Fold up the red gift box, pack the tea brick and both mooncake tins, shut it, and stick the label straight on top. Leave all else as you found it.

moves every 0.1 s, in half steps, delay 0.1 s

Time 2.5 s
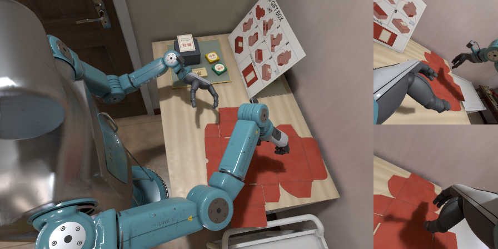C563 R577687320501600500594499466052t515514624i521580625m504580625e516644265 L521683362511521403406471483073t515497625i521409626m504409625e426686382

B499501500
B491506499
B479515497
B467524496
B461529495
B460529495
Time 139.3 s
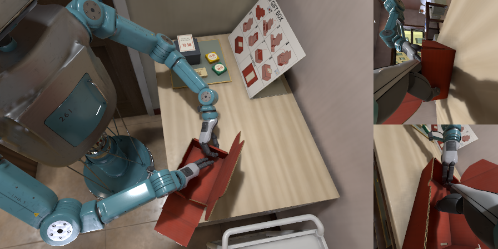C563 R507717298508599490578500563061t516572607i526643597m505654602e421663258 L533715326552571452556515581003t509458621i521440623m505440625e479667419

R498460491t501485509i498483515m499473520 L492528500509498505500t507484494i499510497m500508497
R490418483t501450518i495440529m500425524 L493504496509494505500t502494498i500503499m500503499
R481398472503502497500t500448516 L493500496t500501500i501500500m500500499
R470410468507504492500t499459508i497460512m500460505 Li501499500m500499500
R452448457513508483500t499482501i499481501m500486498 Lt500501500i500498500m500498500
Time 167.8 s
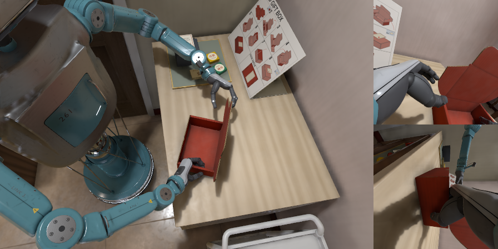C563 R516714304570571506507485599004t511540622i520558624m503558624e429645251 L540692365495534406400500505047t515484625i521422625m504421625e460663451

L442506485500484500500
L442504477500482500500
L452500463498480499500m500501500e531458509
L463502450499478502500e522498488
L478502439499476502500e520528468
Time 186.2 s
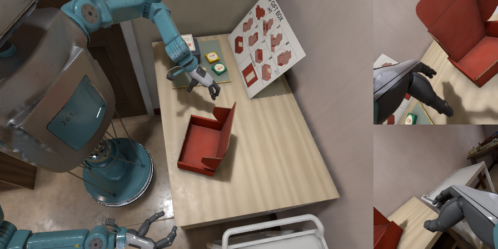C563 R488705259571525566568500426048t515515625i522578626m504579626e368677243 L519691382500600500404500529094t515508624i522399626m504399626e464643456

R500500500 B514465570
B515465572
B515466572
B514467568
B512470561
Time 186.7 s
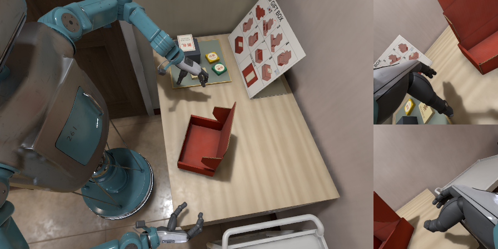C563 R510705268552524582585500447048t515515625i522578626m504579626e398677222 L507691395500600500400500503094t515508624i522399626m504399626e435643453

B510475551
B507481539
B504488525
B502495511
hold
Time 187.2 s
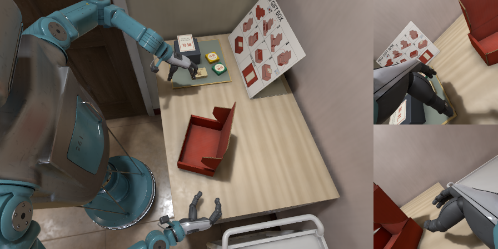C563 R523705278537525590593500462048t515515625i522578626m504579626e420677212 L498691402500600500401500485094t515508624i522399626m504399626e417643446

hold
hold
hold
L527504535500498500500
L555508570500496500500
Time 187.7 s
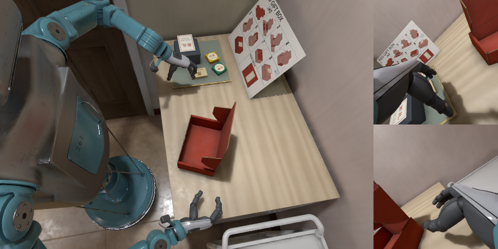C563 R523705278536525590593500463048t515515625i522578626m504579626e421677212 L498691403500600500401500485094t515508624i522399626m504399626e416643446

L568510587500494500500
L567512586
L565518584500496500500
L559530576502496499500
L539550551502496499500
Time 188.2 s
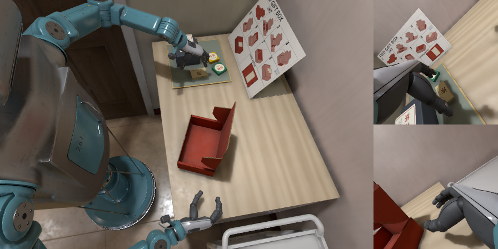C563 R523705278536525590593500463048t515515625i522578626m504579626e421677212 L514694423499600499402499481094t515508624i522399626m504399626e421644444

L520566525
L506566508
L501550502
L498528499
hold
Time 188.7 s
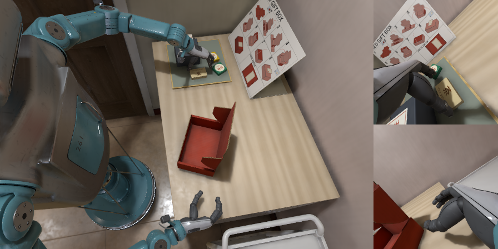C563 R523705278536525590593500463048t515515625i522578626m504579626e421677212 L520708430500600500402500480094t515508624i522399626m504399626e425650440

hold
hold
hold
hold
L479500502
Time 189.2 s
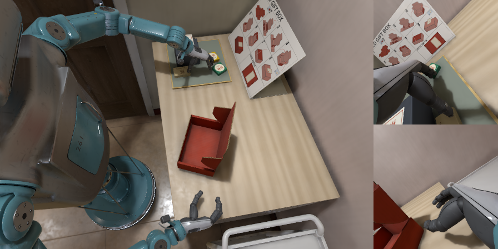C563 R523705278536525590593500463048t515515625i522578626m504579626e421677212 L519709430500600500402500480094t515508624i522399626m504399626e425651440

L455500505
L441500508500502500500
L442498506
L444498505498502501500
L447498503
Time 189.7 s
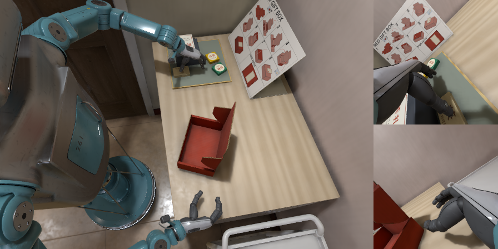C563 R523705278536525590593500463048t515515625i522578626m504579626e421677212 L509709431500600501402501481094t515508624i522399626m504399626e416646445

L455500504
L465500504
L480500503
hold
hold
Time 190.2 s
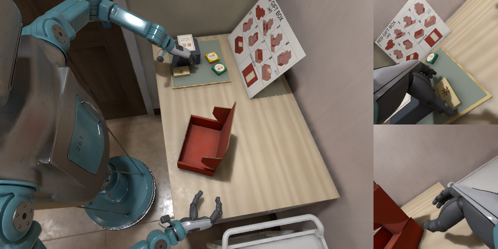C563 R523705278536525590593500463048t515515625i522578626m504579626e421677212 L499709432500600500402500481094t515508624i522399626m504399626e408639449

hold
L494518500500502500500
L487534500500504500500
L489540501500504500500
L498534501
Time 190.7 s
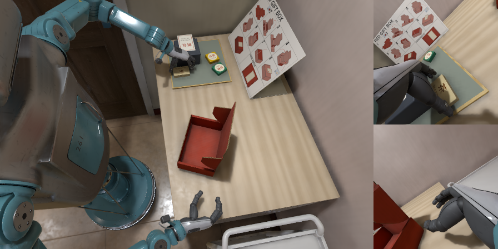C563 R523705278536525590593500463048t515515625i522578626m504579626e421677212 L497713432500600500401500483094t515508624i522399626m504399626e408639448

L500520500
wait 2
L500500500
hold
Lt500495500i500503500m500505500
Lt500490500i500508500m500511500
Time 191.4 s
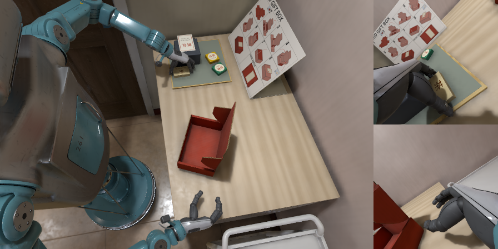C563 R523705278536525590593500463048t515515625i522578626m504579626e421677212 L497717432500600500401500483094t515508624i522399626m504399626e408642448

Lt500489500i500510500m500511500
Lt500497499i500508499m500505499
Lt500501500i500498500m500500499
Lt500493501i499500500m500501500
Lt500485501i499503501m500503500
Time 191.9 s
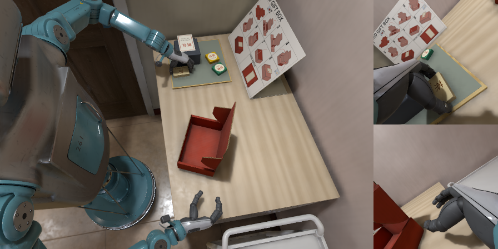C563 R523705278536525590593500463048t515515625i522578626m504579626e421677212 L497717432500600500401500483080t515501624i521406626m504407625e408642448

Lt500482501i499509501m500506501
Lt500485500i500509501m500507500
Li500510501m500508500
hold
Lt500485500
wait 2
L500492500
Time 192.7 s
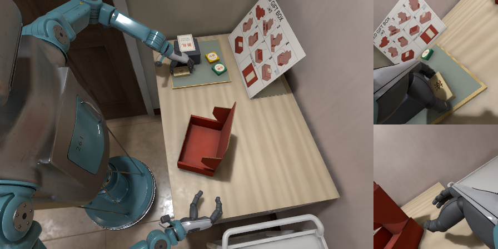C563 R523705278536525590593500463048t515515625i522578626m504579626e421677212 L497717432500600500401500483076t515498625i521407626m504407625e408642448

L500474500
L500454500
L500440500
L503428488
L504420472500504500500
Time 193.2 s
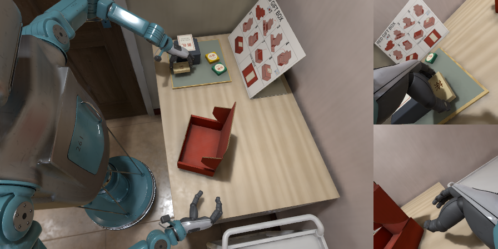C563 R523705278536525590593500463048t515515625i522578626m504579626e421677212 L497707432500600500401500483076t515498625i521407626m504407625e407637449

L508430444500508500500
L512458416500512500500e525518493
L516484396500512500500e538546484
L517496390500514500500e547558476
L517500390500514500500
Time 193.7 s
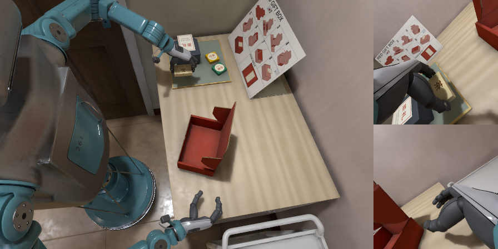C563 R523705278536525590593500463048t515515625i522578626m504579626e421677212 L500695413500600500400500491076t515498625i521407626m504407625e411637449

L517498390500514500500
L515500390500514500500
L517500390500514500500
L517500392500514500500
L517498390498514499500
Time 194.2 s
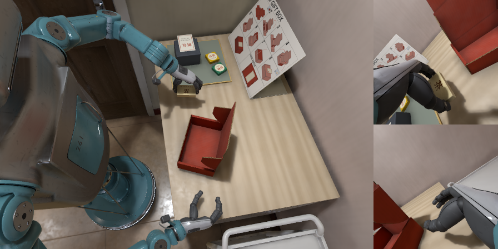C563 R523705278536525590593500463048t515515625i522578626m504579626e421677212 L504695384500600500400500504076t515498625i521407626m504407625e425653438

L517498390498514499500
L517500390500514500500e565528436
L521500392500514500500
L529500394500514500500
L532500399500514500500
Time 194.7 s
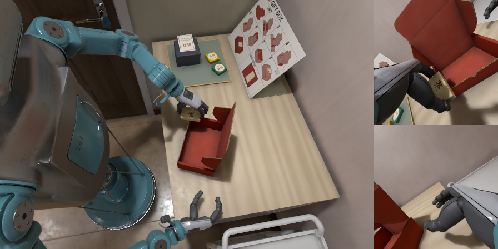C563 R523705278536525590593500463048t515515625i522578626m504579626e421677212 L508695356500600500401500517076t515498625i521407626m504407625e442662421

L533498408498512499500
L530498419498510499500
L526500433500508500500
L517500455
L508498479499502498500
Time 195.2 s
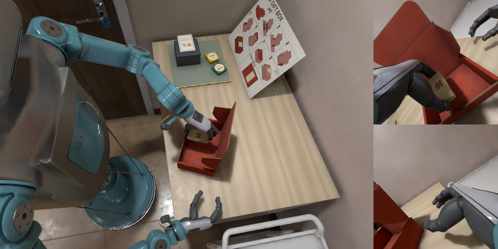C563 R523705278536525590593500463048t515515625i522578626m504579626e421677212 L516695334499600500403499526076t515498625i521407626m504407625e454664402

hold
hold
hold
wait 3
L499500502
hold
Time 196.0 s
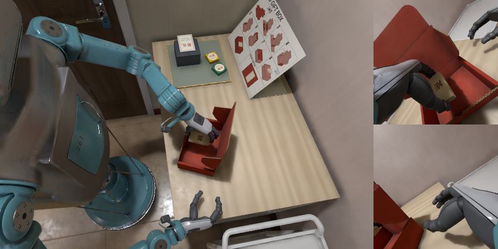C563 R523705278536525590593500463048t515515625i522578626m504579626e421677212 L516694333500600499403501526076t515498625i521407626m504407625e455664400

hold
hold
L507540498
L514578496
L512588495e486520490
L507572498500500500500
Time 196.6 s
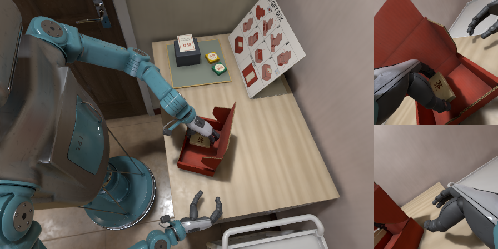C563 R523705278536525590593500463048t515515625i522578626m504579626e421677212 L517702333500600499403500526076t515498625i521407626m504407625e453667399

L500554500
L498540499
L500530500
L500524500
L500514500
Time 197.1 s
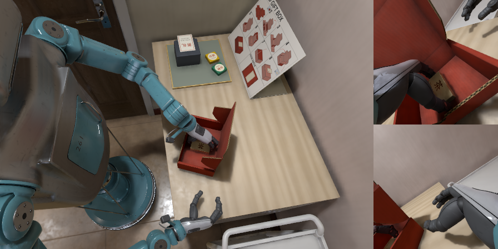C563 R523705278536525590593500463048t515515625i522578626m504579626e421677212 L518716333500600500403500526076t515498625i521407626m504407625e450670398

hold
hold
hold
Lt500492500i500504500m500504500
Lt500501500i500501500m500501500
Li500499500m500499500
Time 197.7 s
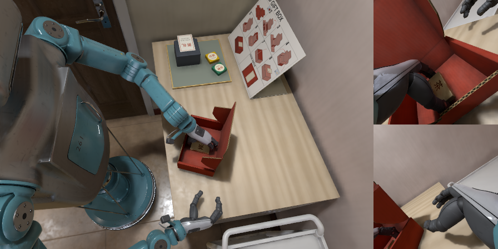C563 R523705278536525590593500463048t515515625i522578626m504579626e421677212 L518718332500600499403500526076t515499624i521407626m504407625e450671398

Lt500501500i500498500m500498500
Lt500501500i500497500m500497500
Lt500502500i500497500m500497500
Lt500505500i500496500m500495500
Lt500505500i500497500
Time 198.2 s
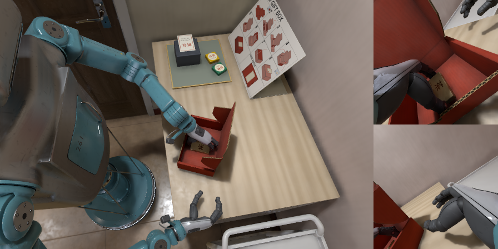C563 R523705278536525590593500463048t515515625i522578626m504579626e421677212 L518718333500600499403500526083t515502624i521403626m504404626e450671398

hold
hold
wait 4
L500484500
L500456500
L498424501
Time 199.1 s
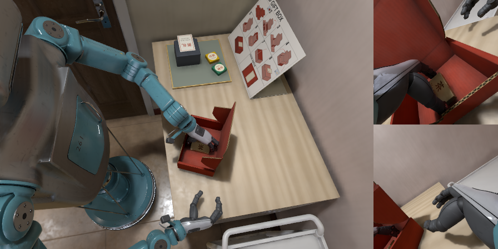C563 R523705278536525590593500463048t515515625i522578626m504579626e421677212 L518716333500600499403500526091t515506624i521401626m504400626e450670398

L491406504
L483410522500498500500
L472432552502492501500e496478551
L464460581501488502500
L463484598499486502500
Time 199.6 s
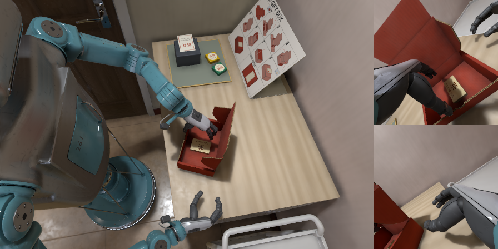C563 R523705278536525590593500463048t515515625i522578626m504579626e421677212 L514695340501600500403501523091t515506624i521401626m504400626e452665404

L473498607499484502500
L489502609500482500500
L505502610500482500500
L520500610502482501500
L529500608502482501500e472468546
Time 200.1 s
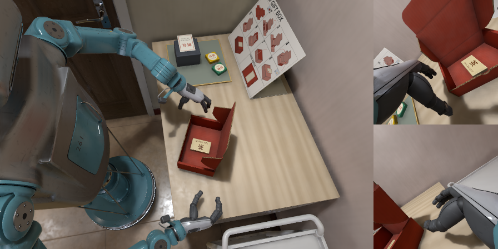C563 R523705278536525590593500463048t515515625i522578626m504579626e421677212 L511695368500600499400500508091t515506624i521401626m504400626e440662423

L531500607500482500500
L531500607500482500500
L531500609500480500500
L531500609500480500500
L531500607500482500500
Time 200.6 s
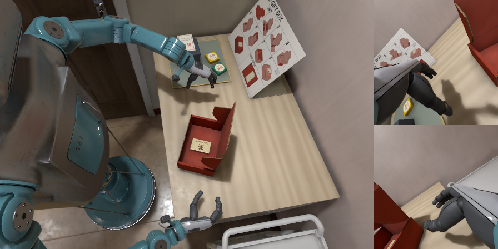C563 R523705278536525590593500463048t515515625i522578626m504579626e421677212 L519694396500600499400500491091t515506624i521401626m504400626e434655433

L531500607500482500500
L531500607502482501500
L531500609502480499500
L531500607501480498500
L531498607500482500500
